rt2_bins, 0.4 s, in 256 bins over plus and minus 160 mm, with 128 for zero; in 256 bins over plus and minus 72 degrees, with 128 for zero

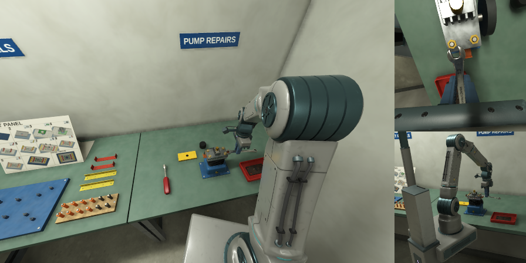R 482 38 172, -1 0 -100, 96 27 -1, 13. Base. Head 11 43. Camera 5 165 724, 72 14 -68, 19 -98 0

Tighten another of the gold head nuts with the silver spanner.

0 125 131 128 129 128 127 255 128 128 128 128 128
